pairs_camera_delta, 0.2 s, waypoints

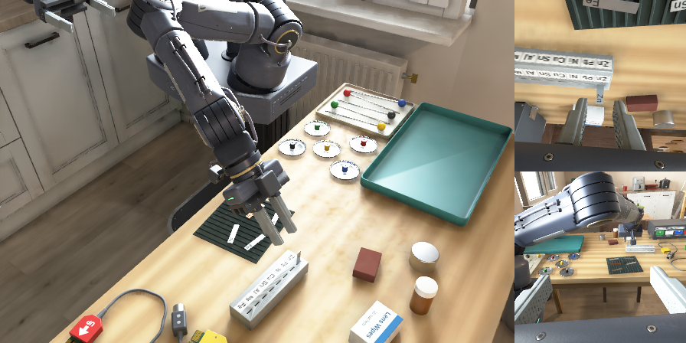R -381 -348 1041, 82 47 -32, -55 51 -66, 110. L 46 109 815, 50 85 16, 66 -49 57, 28. Camera 689, -2 -77 -64

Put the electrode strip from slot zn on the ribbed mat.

R: position x=+0 y=+0 z=+0 | L: position x=+9 y=+13 z=+2 grip=-4
